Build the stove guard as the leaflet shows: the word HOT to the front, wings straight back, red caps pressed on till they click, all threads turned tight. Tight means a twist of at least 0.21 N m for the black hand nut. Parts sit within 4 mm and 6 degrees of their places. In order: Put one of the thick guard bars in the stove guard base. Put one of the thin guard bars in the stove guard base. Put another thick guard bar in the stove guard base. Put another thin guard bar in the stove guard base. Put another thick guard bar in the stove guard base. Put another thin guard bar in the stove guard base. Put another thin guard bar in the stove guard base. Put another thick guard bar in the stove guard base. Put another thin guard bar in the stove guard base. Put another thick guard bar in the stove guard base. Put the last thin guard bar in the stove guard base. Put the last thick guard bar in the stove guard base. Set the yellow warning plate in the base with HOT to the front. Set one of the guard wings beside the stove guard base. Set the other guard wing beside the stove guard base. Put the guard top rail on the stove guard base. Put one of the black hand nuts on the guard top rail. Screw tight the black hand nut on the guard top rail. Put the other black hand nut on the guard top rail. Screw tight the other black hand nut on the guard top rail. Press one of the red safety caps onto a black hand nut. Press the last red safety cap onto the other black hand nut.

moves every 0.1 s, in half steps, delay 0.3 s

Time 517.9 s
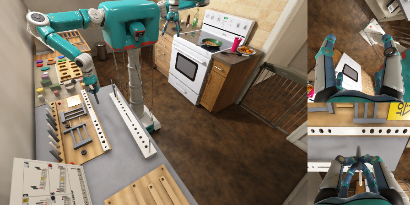C544 R414648427500600501522499598010t500488621i512500621m500512621r488500621e354558452 L536579507500600500416499445126t500573623i573500623m500427623r427500623e591536554

R582508540
R561506533
R540504524
R519502514
hold
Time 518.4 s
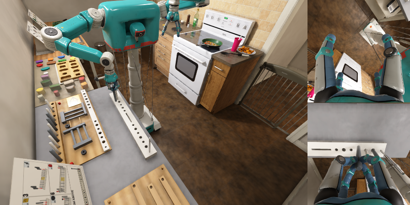C544 R441650437500600501522499598010t500488621i512500621m500512621r488500621e371571441 L536579507499600500416499445126t500573623i573500623m500427623r427500623e591536554

hold
R499496503i482499489
R499496503498500501500
hold
hold
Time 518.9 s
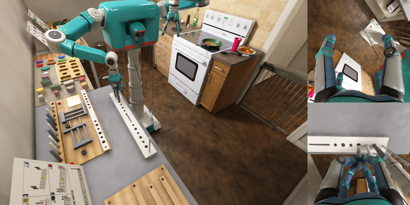C544 R445651440500600501522499598010t500488621i512500621m500512621r488500621e376575439 L536579507499600500416499445126t500573623i573500623m500427623r427500623e591536554

R497508499
R496518500
R496524500
R498526501
R501528502498500501500
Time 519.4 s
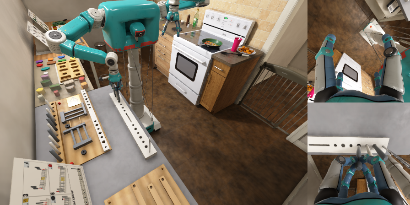C544 R444653439500600500522500598010t500488621i512500621m500512621r488500621e376575439 L536579507499600500416499445126t500573623i573500623m500427623r427500623e591536554

R500528500
R499518503
hold
hold
hold
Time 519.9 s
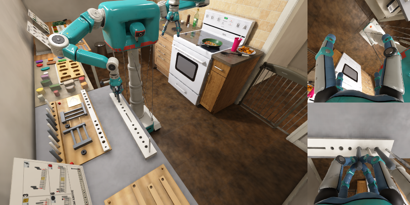C544 R444661439499600500522501598010t500488621i512500621m500512621r488500621e377580439 L536579507499600500416499445126t500573623i573500623m500427623r427500623e591536554

Rt500508496i486499492m500488493r513499493
Rt500503499i495500498m500496498r504500498
R498498501t500499500i501500500m500501500r499500500
Rt500498500i502500500m500502500r498500500
Rt500497500i503500500m500503500r497500500
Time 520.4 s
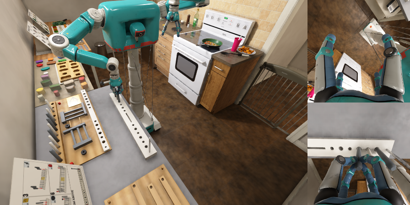C544 R444661439499600499522501598011t500488622i512500621m500512621r488500621e377580439 L536579507499600500416499445126t500573623i573500623m500427623r427500623e591536554

Rt500496500i504500500m500504500r496500500
Rt500492501i508500501m500508501r492500501
Ri508500501
Rt500495501
Rm500503501r497500501
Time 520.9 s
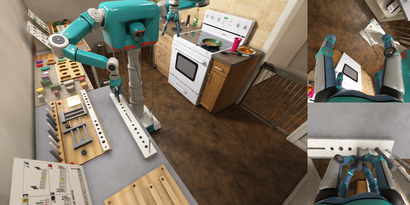C544 R444661439499600499522501598018t500484622i515500622m500515621r484500621e377580439 L536579507499600500416499445126t500573623i573500623m500427623r427500623e591536554

Rm500502501
Rt500499500
R500494500
R498474501e498480496
R496452502i501500500
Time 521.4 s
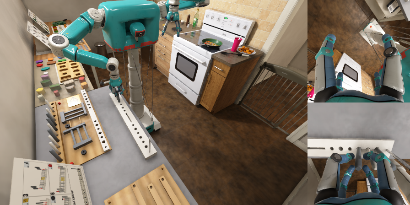C544 R444661439499600499522501598032t500477623i523500623m500523623r477500623e377580439 L536579507499600500416499445126t500573623i573500623m500427623r427500623e591536554

R484436498
R462432492
R422454480502500499500
R384482472
R368496469
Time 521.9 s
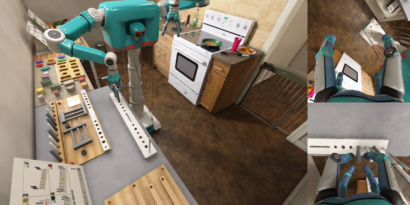C544 R442650439499600499522501598033t500476623i524500623m500523623r477500623e375574439 L536579507499600500416499445126t500573623i573500623m500427623r427500623e591536554

R366498469
R368498469
R370496468
R370496468500498500500
R370498468
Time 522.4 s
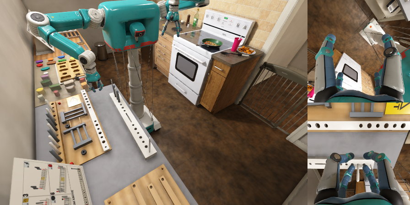C544 R410646430500600500522500598033t500476623i524500623m500523623r477500623e354558452 L536579507499600500416499445126t500573623i573500623m500427623r427500623e591536554

R370498468
R370496468503500501500
R368496469
R372498469
R377502469
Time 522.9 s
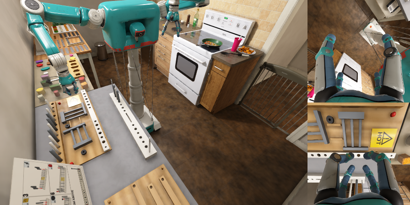C544 R374646421500600500522500598033t500476623i524500623m500523623r477500623e345545465 L536579507499600500416499445126t500573623i573500623m500427623r427500623e591536554

R387508469
R420518475500498500500
R456524482
R481516491
hold
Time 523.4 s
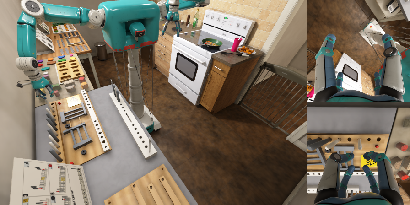C544 R341648411500600500522500598033t500476623i524500623m500523623r477500623e343546466 L536579507499600500416499445126t500573623i573500623m500427623r427500623e591536554

hold
hold
hold
hold
hold
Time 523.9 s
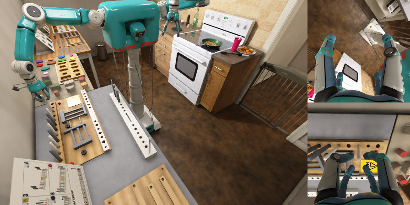C544 R337651409500600501521500598033t500476623i524500623m500523623r477500623e344551464 L536579507499600500416499445126t500573623i573500623m500427623r427500623e591536554

R501512502t500508500i492500500m500492500r508500500
R501528502t500512500i489500500m500488500r512500500
R499536503499500498500t500512500i489500500m500488500r512500500e507520486
R499532503t500502499i497500499m500496499r503500499
R500516500t500507497i490500496m500490495r510500495
Rt500501499i498500499m500498499r502500499
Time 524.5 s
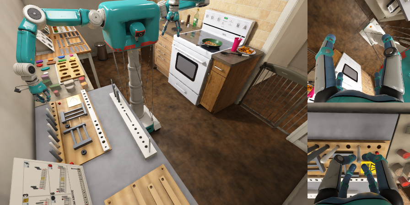C544 R338655410500600501521499598017t500485623i517500623m500516624r484500624e344553463 L536579507499600500416499445126t500573623i573500623m500427623r427500623e591536554

Rt500507498i492500497m500491497r509500497
Rt500511494i486500492m500484491r515500492
Rt500514492i481500489m500480487r519500488
Ri482500489
Rm500481488
hold
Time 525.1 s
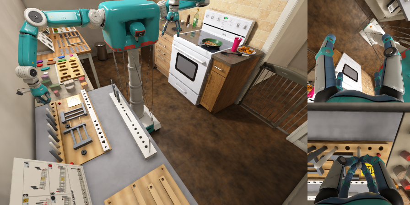C544 R338659410500600500521500598007t500489622i511500622m500510622r490500622e345555462 L536579507499600500416499445126t500573623i573500623m500427623r427500623e591536554

hold
R501476502
R501454502
R503438503
R515432509
R550454527
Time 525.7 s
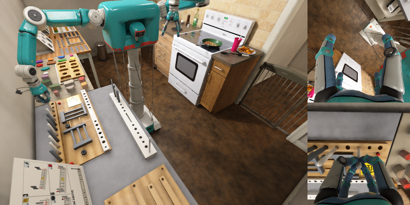C544 R338656410500600500521500598006t500490622i511500621m500510622r491500622e345554462 L536579507499600500416500445126t500573623i573500623m500427623r427500623e591536554

R588484545
R614498539
R624502526
R628506516500502500500
R628506511
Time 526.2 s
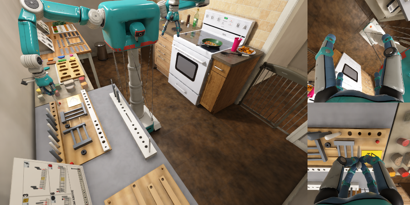C544 R352645416500600500521500598006t500490622i511500621m500510622r491500622e343542468 L536579507500600500416500445126t500573623i573500623m500427623r427500623e591536554

R628504511
R628504511
R628506511
R630506511e542552446
R628504510e554552443
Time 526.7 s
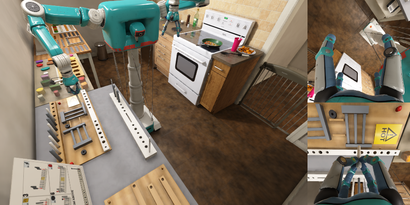C544 R387647421500600500521500598006t500490622i511500621m500510622r491500622e346548463 L536579507499600500416499445126t500573623i573500623m500427623r427500623e591536554

R628504511e564552441
R627504514
R621506515497500499500
R610508524
R591508531
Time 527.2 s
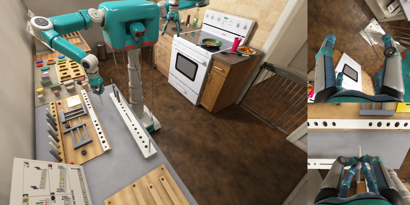C544 R423649424500600501522499598006t500490622i511500621m500510622r491500622e359562448 L536579507499600500416499445126t500573623i573500623m500427623r427500623e591536554

R567506531
R543506525
R520502516
R505498507
hold
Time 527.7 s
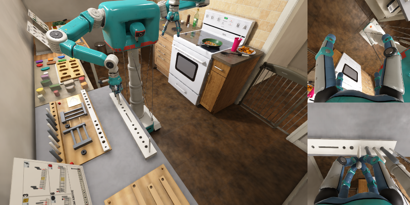C544 R448651431500600500522500598006t500490622i511500621m500510622r491500622e378574438 L536579507499600500416499445126t500573623i573500623m500427623r427500623e591536554

hold
hold
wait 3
R496506502
R494516502
R494524502
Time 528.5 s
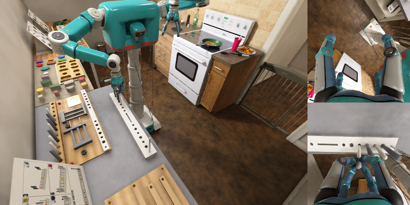C544 R449652432501600500522500598006t500490622i511500621m500510622r491500622e380575437 L536579507499600500416499445126t500573623i573500623m500427623r427500623e591536554

R498526501
R499526503
R499524503
R500516500
hold
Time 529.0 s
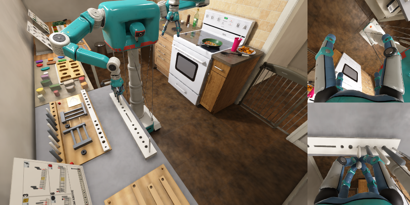C544 R449657432501600500522500598006t500490622i511500621m500510622r491500622e381578438 L536579507499600500416499445126t500573623i573500623m500427623r427500623e591536554

hold
hold
R500498500
hold
hold
hold
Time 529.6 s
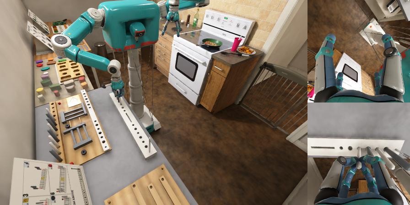C544 R449660432501600500522500598006t500490622i511500621m500510622r491500621e381580438 L536579507499600500416499445126t500573623i573500623m500427623r427500623e591536554

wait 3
Rt500514491i483500490r517500489
Rt500513492i484500491m500482489r516500490
Rt500506497i492500496m500491496r508500496
R497500503t500499500i500500501m500499500r500500501
Rt500498500i501500500m500501500r499500500
Rt500497500i503500500m500503500r497500500
Rt500497500i504500499m500504499r497500499
Rt500491500i510500500m500510500r490500500
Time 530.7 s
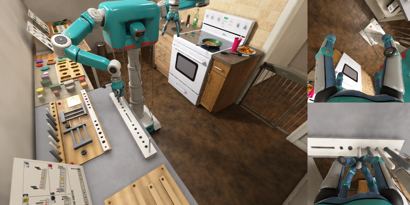C544 R449660432501600500522500598008t500489622i511500622m500510622r490500622e381580438 L536579507499600500416499445126t500573623i573500623m500427623r427500623e591536554

Rt500491501m500511501r489500501
Ri507500501
Rt500496500i504500501
Rt500498500
hold
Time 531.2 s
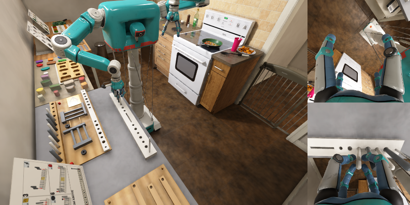C544 R449661432501600500522500598021t500482623i518500622m500517622r484500622e381580438 L536579507499600500416499445126t500573623i573500623m500427623r427500623e591536554

Rr499500500
R499484503
R499464503
R492444497
R478430490
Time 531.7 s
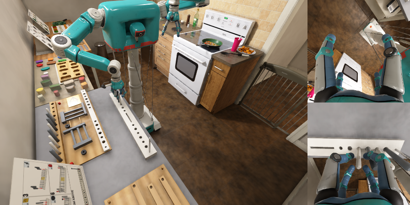C544 R449661432501600500522500598033t500476623i523500623m500523623r477500623e381580438 L536579507499600500416499445126t500573623i573500623m500427623r427500623e591536554

R448442474
R410472455
R386492446
R382496441
R382496441501500502500
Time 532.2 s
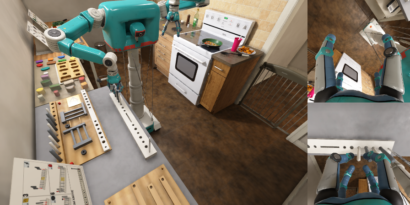C544 R443647429501600499522500598033t500476623i523500623m500523623r476500623e375571439 L536579507499600500416499445126t500573623i573500623m500427623r427500623e591536554

R385496442
R385496442
R385496442
R385496442
R385496442
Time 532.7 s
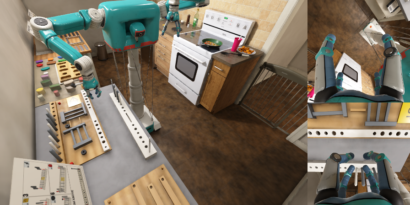C544 R412646412500600500522500598033t500476623i523500623m500523623r476500623e357562449 L536579507499600500416499445126t500573623i573500623m500427623r427500623e591536554

R386496444e495496504
R383496443
R390498444
R396506448
R418514459501498502500
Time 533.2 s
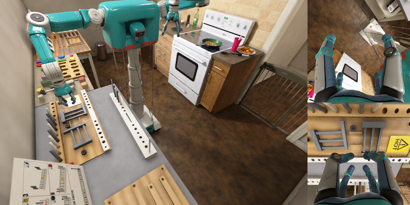C544 R380646396500600500522500598033t500476623i523500623m500523623r476500623e352558453 L536579507499600500416499445126t500573623i573500623m500427623r427500623e591536554

R447522472
R474518485
R490506496
hold
hold
